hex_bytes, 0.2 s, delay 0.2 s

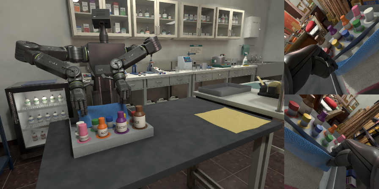R -274 242 678, 5 99 -10, 43 -11 -90, 0, tips 11 33 106, 22 41 105, 6 45 109, -9 36 47, -18 35 43. L -109 224 769, 1 100 -2, -44 2 90, 0, tips 9 -36 101, 19 -35 103, 7 -46 102, -8 -36 47, -18 -35 43. Base. Camera 327, -1 23 97, 100 4 0

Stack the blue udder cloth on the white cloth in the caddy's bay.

80379E85B7C7803801FFF8008008008008008008008008008008008008008008007FA875880800800800FFF800800800800800800800800800800800800800800800800800800
